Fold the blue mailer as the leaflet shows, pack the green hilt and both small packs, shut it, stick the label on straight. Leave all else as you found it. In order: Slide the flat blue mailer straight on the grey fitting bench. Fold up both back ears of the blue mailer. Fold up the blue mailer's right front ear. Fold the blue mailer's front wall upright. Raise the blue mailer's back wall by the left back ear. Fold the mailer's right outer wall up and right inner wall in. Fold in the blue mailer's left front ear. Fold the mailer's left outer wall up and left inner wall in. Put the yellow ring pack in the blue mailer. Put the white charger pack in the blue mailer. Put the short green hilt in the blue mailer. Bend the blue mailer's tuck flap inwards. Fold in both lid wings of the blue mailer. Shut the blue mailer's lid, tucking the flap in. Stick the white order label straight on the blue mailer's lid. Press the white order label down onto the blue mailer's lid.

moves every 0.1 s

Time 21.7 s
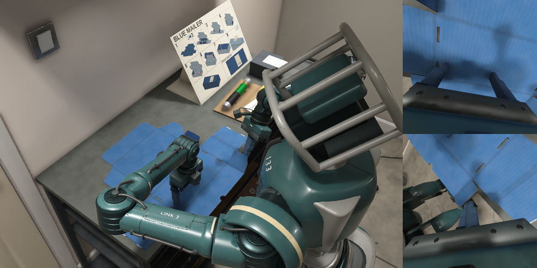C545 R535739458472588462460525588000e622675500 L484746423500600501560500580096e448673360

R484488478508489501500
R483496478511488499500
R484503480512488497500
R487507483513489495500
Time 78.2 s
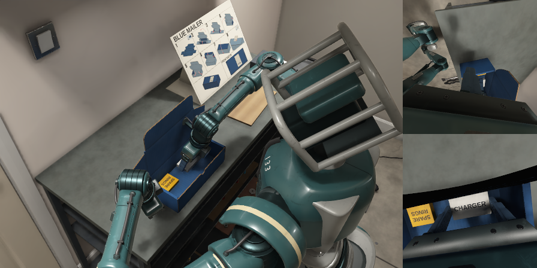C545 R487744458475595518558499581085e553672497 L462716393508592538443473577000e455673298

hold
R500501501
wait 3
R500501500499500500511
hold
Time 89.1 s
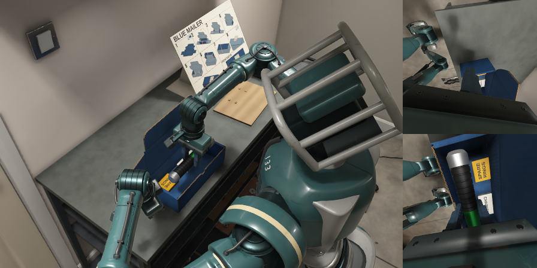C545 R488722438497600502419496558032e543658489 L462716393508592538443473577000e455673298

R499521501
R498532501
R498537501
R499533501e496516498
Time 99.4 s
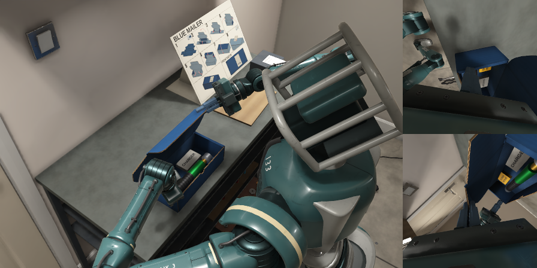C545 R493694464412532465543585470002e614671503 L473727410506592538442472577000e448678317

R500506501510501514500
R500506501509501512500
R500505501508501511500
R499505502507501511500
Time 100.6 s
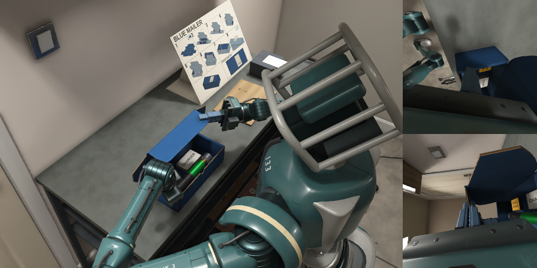C545 R494700463405489470486598511002e620703493 L473727410506592539442472576000e448678317

R498505504508502514500e498530483
R498505504507502511500e498524485
R498503504503502507510e499516490
R499500503499502501507e500505497
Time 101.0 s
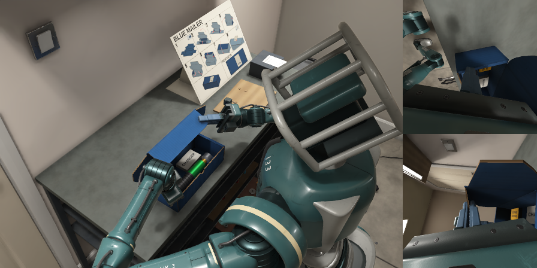C545 R494701464408477468470593522008e619712488 L473727410506592539442472576000e448678317

R499499502495501494510e502495503
R498497502491501488500
R498497501489501485516
R499497501489500485500
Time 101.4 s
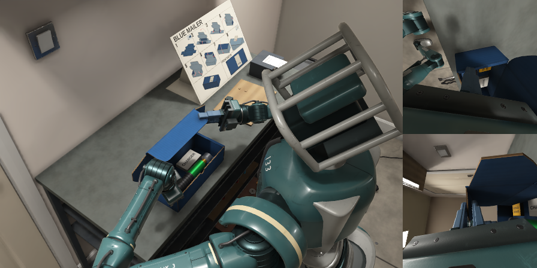C545 R494699464405488471484598512016e620706491 L473727410506592539442472576000e448678317

R498496500490499486523
R498496500490500485500
R499496500490500486514 L500504498
R501496501492499488500 L500497498
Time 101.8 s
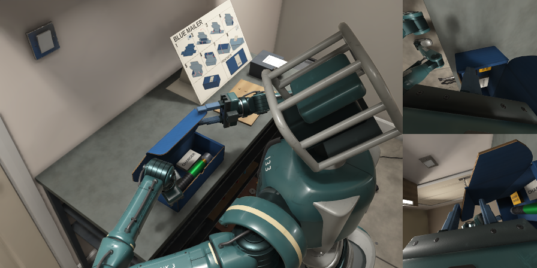C545 R493698464404504472505600496048e618692498 L473727410506592538442472577000e448678317

R503496502493499489512 L500490498499500500510
R503496502494500491500 L499488497500500501509
R503497501496500493500 L497492495501500502500
R503497501497500494500 L495496494502499503500
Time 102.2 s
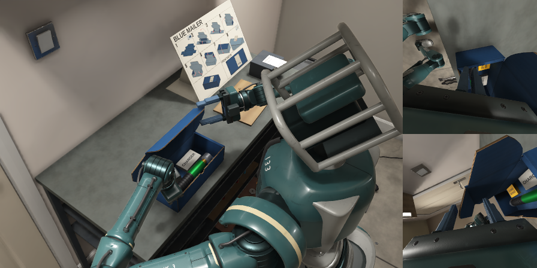C545 R495696465406514471519597486060e618678501 L472723408505592538442472577008e448677316

R502497501497500495500 L495497493
R502498502497500495511 L495497492501499502514
R505499506498502494500 L493496490502499504500
R510499511500504493500 L489494486503499505500
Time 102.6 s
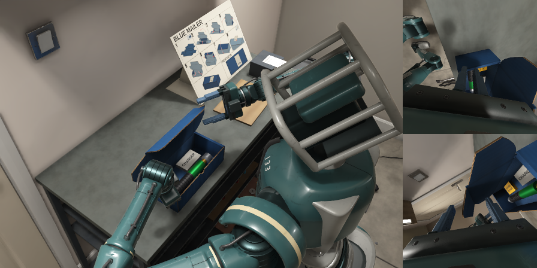C545 R496695467406521471527595481071e619669501 L469722404500591541442467575020e450676310

R512499513501505492500e514482494 L487493483503499506500
R514499518503507491512e519494492 L485492483504498507514
R519501522505509490500 L479488485505498508500
R518503528506511489515 L474484491506498509519
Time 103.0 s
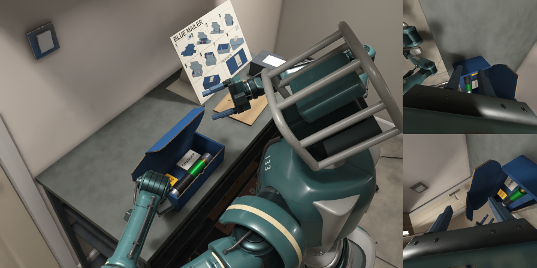C545 R503695475408534482537591482083e627666498 L462717397490588546445456571036e455673298

R510505532506511488500 L473482503506497510500
R500509533506511488508 L472482513506497510519
R490512531506512489500 L473483518506497509500
R483511528507512489500 L473483519506497509519
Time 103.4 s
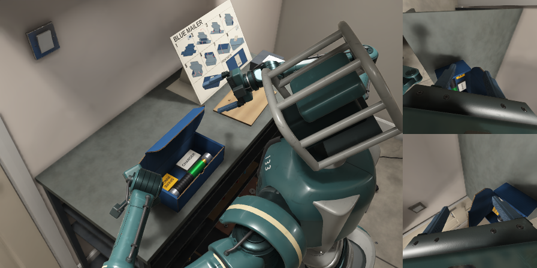C545 R504698488414551502550585482100e625664498 L450709401475581553449442564064e455672298

R477510525507512489500 L473482519506497510500
R475507520506511490500e457478511 L474484520506497510518
R477503513505509491500e459478507 L475487523506498510500e492499516
R483500506504506494500e469484503 L477491523505498509513
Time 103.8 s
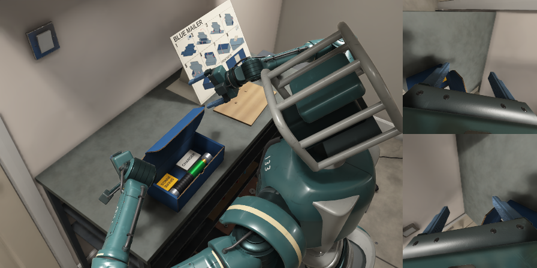C545 R494701498425563520560578481100e607655503 L438702411461571559457430556091e452673305

R491500502 L482495521505498508500
R498501501500501499500 L489499516504498505500
L495500507502499503500
L499500501
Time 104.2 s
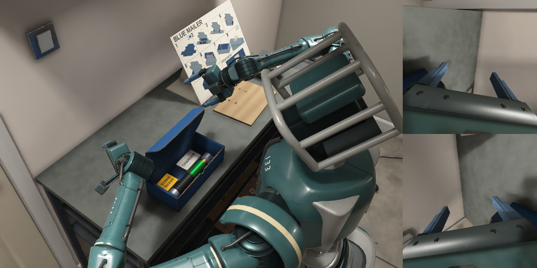C545 R492702498427565523562576480100e603653504 L432701418454564562462423551100e450674310

hold
hold
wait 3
R501500499
hold
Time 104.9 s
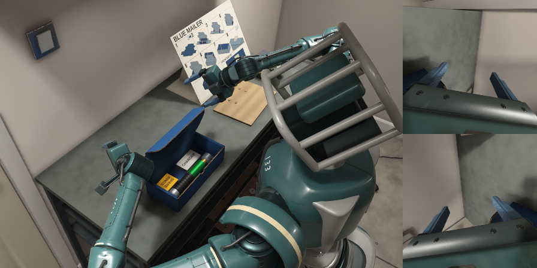C545 R492702498427565523562576481100e603653504 L433701417454564562462423551100e450674310

hold
hold
R498499496 L504500502
R497499492 L508499504
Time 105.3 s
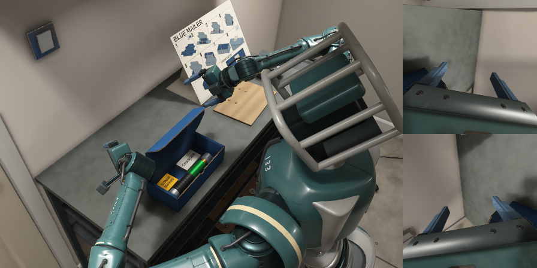C545 R491701497427564523561576481100e603653504 L434701418454564562462423551100e450674310

R496499490 L509499505500499500500
R495499491500499500500 L507500506
R496500494 L506500505
R498501496 L504500503
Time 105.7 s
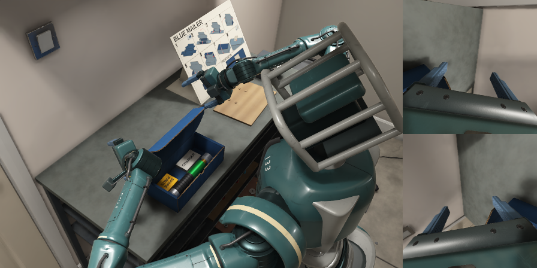C545 R490701494427565523562576482100e600652504 L436701420453564561462423551100e448674313

R502501493 L507500501
R506501490499500501500 L511501499
R508501487 L515501497
R509501485 L517501497
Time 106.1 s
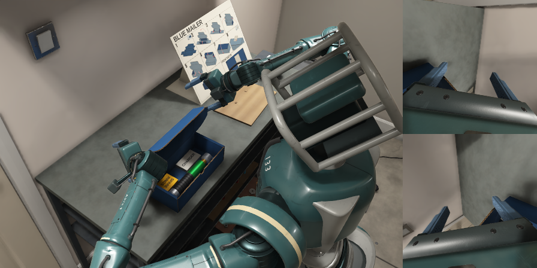C545 R493701491427565523562576482100e602653504 L440701418453564561462423552100e449674313

R508501483 L519501498
R507502481 L521501500e498498503
R505502477e495497500 L523501504
R503502475e489497501 L525501507501500499500
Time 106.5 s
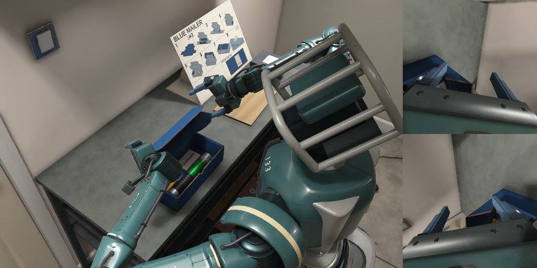C545 R496701482427564523562577482100e602653504 L450701418454564561462423552100e448674314

R499502477e486503503 L522501510502504499500
R496502481 L517501511503509498500
R495501489 L511500508504513497500
R497500495 L507499505505516496500
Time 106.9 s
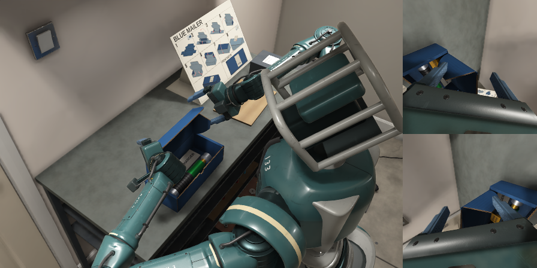C545 R495702475427564523562577481100e596653504 L456701422466563570467422554100e448674315

R499499498 L505499503505517496500
R499499498 L504499503505517497500
R499500498 L505499503505517497500
R499500499 L505499502505517496500
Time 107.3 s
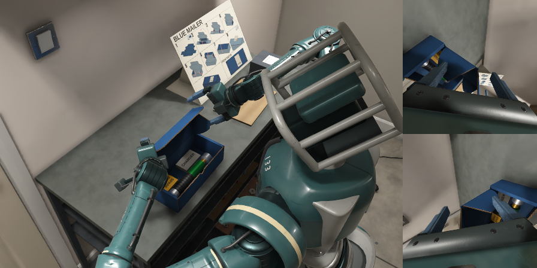C545 R494701475427564523561577481100e595653504 L459701423489558581478420555100e451675306

R499500499 L505498502506517496500
R498500498 L505498502506517496500
L505499502505517497500
R498500499 L506499502505517497500
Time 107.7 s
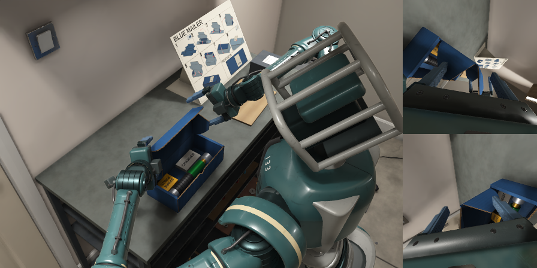C545 R494701474427564523561577481100e594653504 L460700423513551585487416553100e453675302

L506498501505517496500
R498501499 L506497501506518496500
L506497501506518497500
R498500499 L506498501506517497500
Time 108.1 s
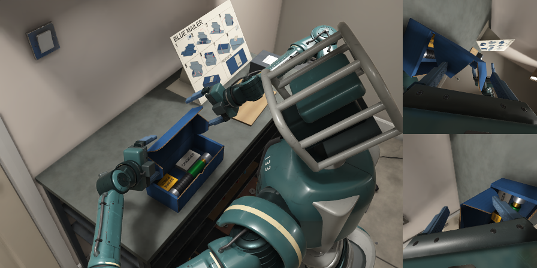C545 R493701474427564523561577481100e593653504 L462699424537543582495412548100e453680304

R499500498 L506498501506517497500
R499500498e498504501 L505498500506517497500e495510515
Re499505501 L504498500505514497500
R499500500e499506501 L503498500504511498500
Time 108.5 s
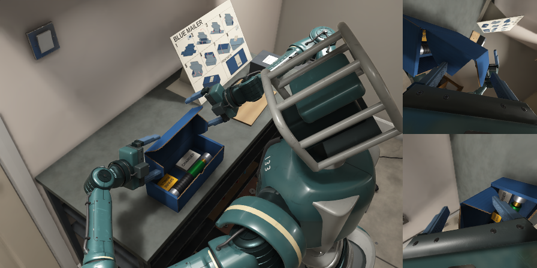C545 R493701473427564523561577481100e593654505 L464698424557535574502409541100e451685310

L502499501502506499500
L501500501
hold
hold
hold
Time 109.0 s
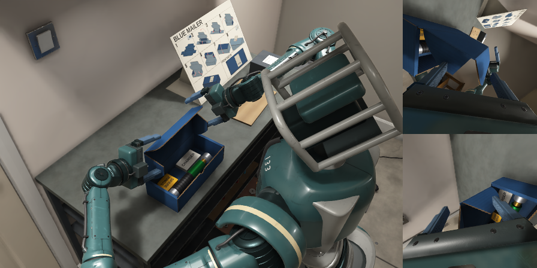C545 R493701473427564523561577481100e592655505 L464698424560534573503409540100e450686312

R499500500 L500502501500500499492
R499500501 L500504501499500498480
R498500502500499500500 L500505501499499498500
L501506500500499499485
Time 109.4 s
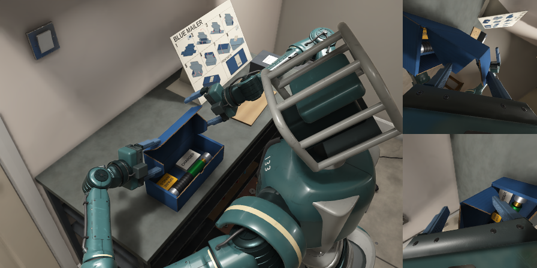C545 R492701474427564522562577482100e593655505 L464700424560533573500409541076e451686312

R502501500 L504507497503500504500
R504503498 L506508494506500509492
R505506496 L509510492508499512500
R505507496499500499500 L509511491510499514497
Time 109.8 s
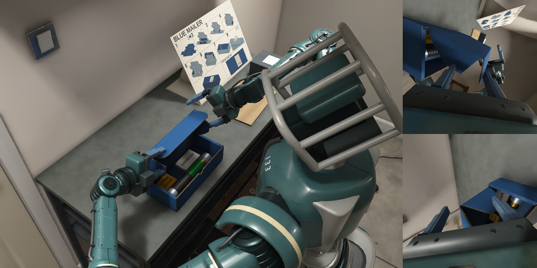C545 R494703473427564522562577482100e593655505 L468703421555534576514406532061e453687308

R505509496498500495500 L510511491510500514500
R504511496497500491500 L510511492509500514500
R502513496497500490500 L510512493510500514500
R502513497497500490500 L510512494510501514500
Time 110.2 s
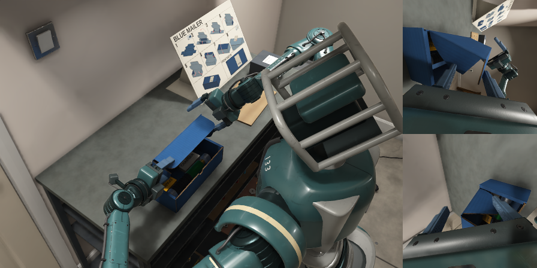C545 R496708471436574519571567479100e591655505 L472708418547533582534408518061e457688300

R501513498497500489500 L509513494508500514500
R500513498497500488500 L510514495506499514500
R501513499496500488500 L511516495501499511500
R501511501496500489500e490493498 L511517495497498507495
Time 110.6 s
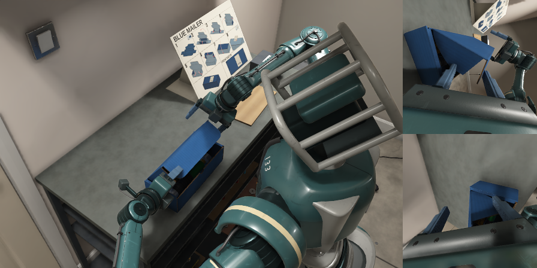C545 R496714471450586515582552476100e585653504 L476714415539537584550415514061e460688295

R501509503497500491500e490494497 L509514495496498504500
R502506504498500493500 L506509496497499502500
R505503507497501494500 L502504498
R507500511495503493500 L501502499
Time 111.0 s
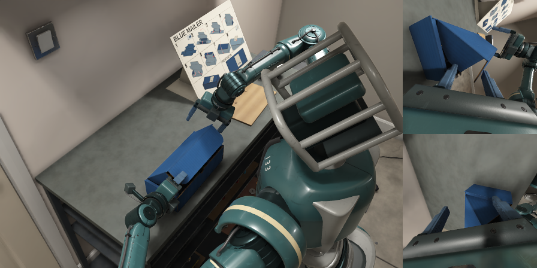C545 R498716473461591511587541472100e583652504 L479717414537540584553417516057e460687293

R507498512493504491500
R507498510491505489500
R508497505490506487500
R509495501490506487500
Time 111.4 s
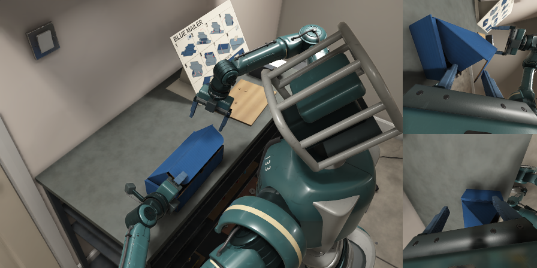C545 R502715476478598500590520461100e583651504 L479717413537540584553417516057e461687293

R509493497490506487500
R508494494490506487503
R507494493490506487500
R507493493490506487500
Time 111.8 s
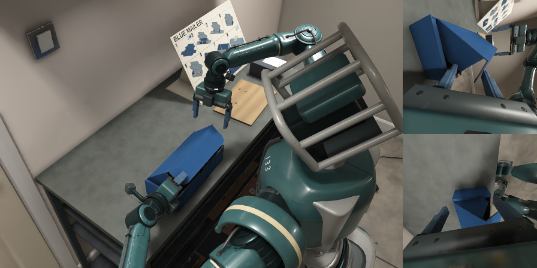C545 R505712474497599485587496451103e579651503 L479717413537540584553417516057e460687293

R508493493490506487500e489496497
R508494493490506487500
R506495495492505489500
R504497496494503492500
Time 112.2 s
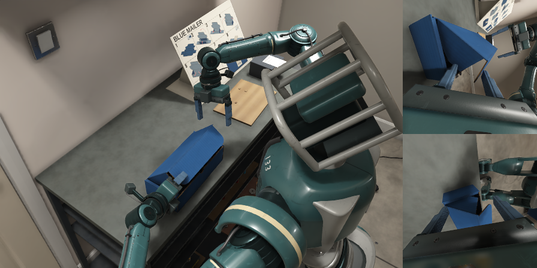C545 R508709471512595471580474446103e575650502 L479717413537540584553417516057e460686293

R503498497496502496500
hold
hold
hold
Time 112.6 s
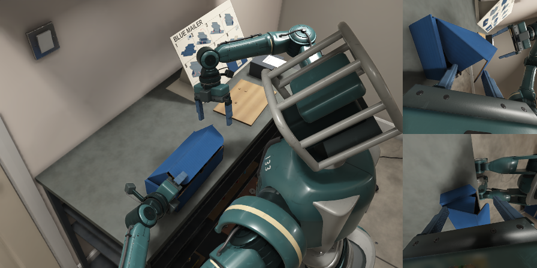C545 R509709470514594469579471446103e574651502 L479717413537540584553417516057e460686293

R494502491501500500500
R488504481501500501495
R483505471502499502500
R481507467502499503492
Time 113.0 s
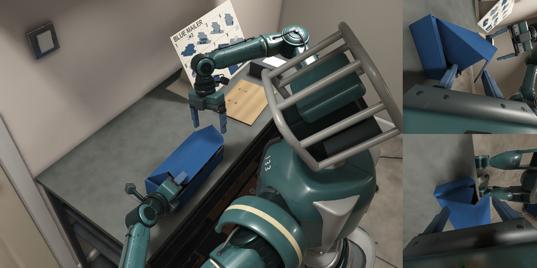C545 R503711461512595471580474446094e568650500 L479717413537540584553417517057e460687293

R485509472
R491510481e486499494
R497509490
R500507496500500501495
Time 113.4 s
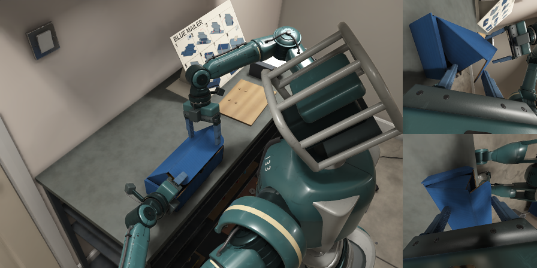C545 R499714454510596472580475446090e562650498 L479717413537540584553417517057e460687293

R501507499502500503500
R501507500504500506491 L498499500
R499508501506500509500 L495495493499500500500
R499509501507500511488 L492491484498500500491
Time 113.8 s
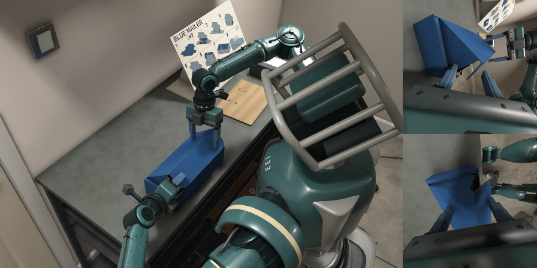C545 R499717454499598480582489444076e564649499 L478716411537541583553417518055e461685292

R498509502508500512500 L488486480493499500500
R498509503507500511490 L485481483488498501484
R497507504506500509500 L486478496485497501500
R498506503504500507500 L488478509484497501482
